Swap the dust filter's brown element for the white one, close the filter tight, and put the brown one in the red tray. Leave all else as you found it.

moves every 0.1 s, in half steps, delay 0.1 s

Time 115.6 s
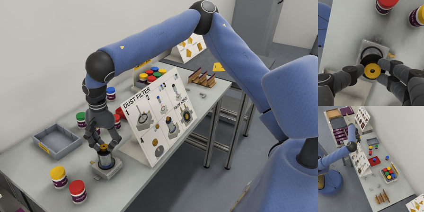C534 R453659416500600500402500520024t500476676i515523678m485521678e546549471

R501502496500408500500t500497500i500503500m500505500e505476481
R500500497500404500500
R498500496500406500500m500504501e505476478
R500500497500412500500t500499500
R500500497500412500500e500490487
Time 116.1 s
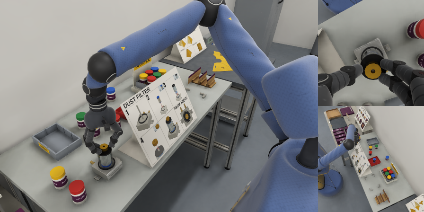C534 R453659416500600500421500439031t500473676i515527678m485526678e548542466

R500500497500408500500
R498500499500404500500i500501501
R498500496500402500500e502474471
R498500496502402501500i500501500
R498500496502402501500e503470467
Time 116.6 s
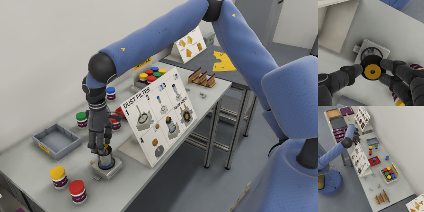C534 R452659417500600500498500400032t500472676i515527678m485527678e550536460

R500500497500402500500
R500500497500402500500
R498500496502402501500i500499500e503472464
R498500496502402501500
R499500494502400501500e504472460
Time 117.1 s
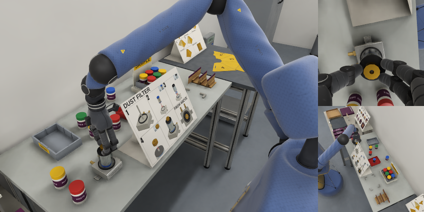C534 R452659416500600500586500448032t500472676i515527678m485526678e551528450

R501500496499398502500
R501500496499396502500m500502501e505474458
R500500497500396503500
R501500496502398501500
R501500496502400501500e502478453
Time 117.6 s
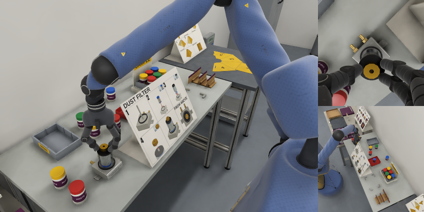C534 R452659416500600500594500534032t500472676i515527678m485526678e553520438

R501500496499398502500
R502500497499396502500e502480456
R501500498499398502500
R501500496499398502500
R501500496499398502500e498486450
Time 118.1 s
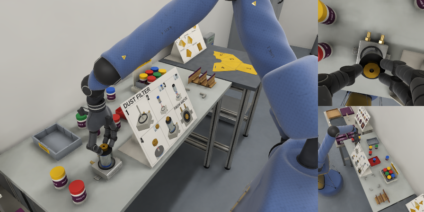C534 R452659415501600500523500597032t500472676i515527678m485526678e554514424

R501500498499398502500t500503501i500498501m500498501
R501500498499398502500t500504500i500496500m500496500
R501500498499400502500t500505500i500495500m500495500
R500500497500436500500t500506500i500495500m500495500
R501500496500484500500t500505500i500501500m500496500e497504508
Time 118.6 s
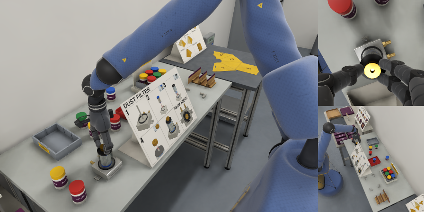C534 R453659416500600500435500576024t500476677i515524678m485521678e553511411

R501500496500534500500t500502499i500499500m500499500e499518578
R498502496500574500500t500508497i500494498m500494498e498542641
R498502499500594500500t500513494i500487496m500488496e495556646
R498500499500602500500t500517493i500487496m500486495
R500500497500606500500m500488496
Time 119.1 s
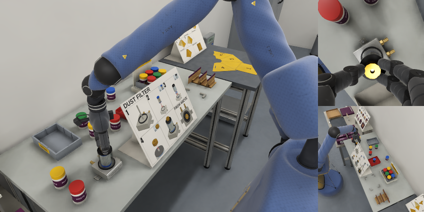C534 R452659415500600500481500598020t500478677i515521677m485519677e553520438

R500500497501604498500t500519492
R500500497501604498500t500518493m500488496
R500500497500606500500
R500500500500606500500e488534544
R500500500501606498500
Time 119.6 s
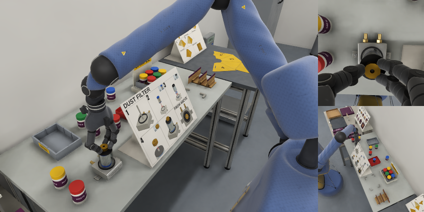C534 R452659415499600500572501569019t500478677i515521677m485519677e551528451

R501500498501604498500
R502500501500602500500e489534537
R502500501500600497500
R503500500500600497500
R503502500501600498500e489534530
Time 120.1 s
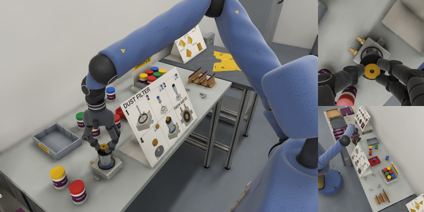C534 R451659416500600500598500481019t500478677i515520677m485519677e549537461

R503502500501602498500
R503502500501602498500e487534526
R503502500501596498500e492520517
R504502498501590498500e493516512
R504502498501590498500
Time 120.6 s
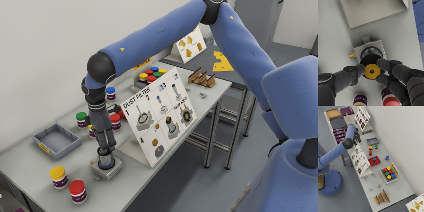C534 R452659417500600500545500411020t500478677i515520677m485521678e548543466

R501502496500594500500i500493497e488532521
R498502496500594500500
R500502497500562497500i500496499m500483495
R500502497500526497500
Rm500484495
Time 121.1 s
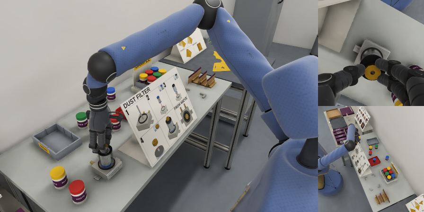C534 R453659416500600500478500402019t500478677i515517676m485523678e546548471

hold
R497502498500508500500
R497502498500524500500
R497502498501542498500e497498495
R495502496501552498500i500493497m500484495e500484484
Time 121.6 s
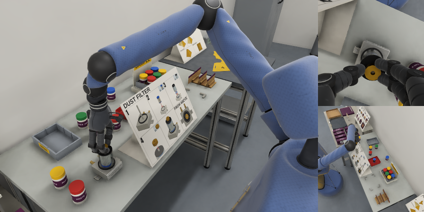C534 R453659416500600500464500407019t500478677i515515676m485524678e546548470

R494502498500552500500
R493504499500536500500
hold
R492502504500508500500
hold
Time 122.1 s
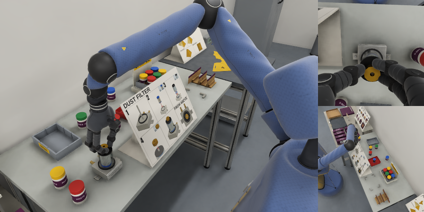C534 R453659415500600500443500418017t500478677i515511675m485524678e546547470

Rt500515494i500499499m500486497
Rt500506498m500495499
Rt500499500i500501500m500501500
Rt500498500i500502500m500502500
Rt500496500i500504500m500503501
Rt500495500i500506501m500505501
Rt500493500i500515502m500508501
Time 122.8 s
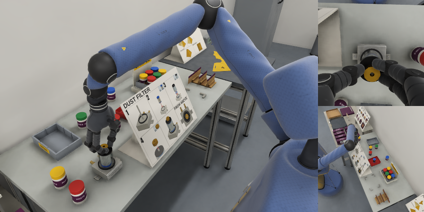C534 R453659416500600500442500418021t500475677i515512674m485525677e547548470

Rt500496500i500519503m500509502
Ri500522504m500509502
Ri500516503m500508502
R501498496t500496500m500512502
R502480497t500488500i500519501m500513500e503488490
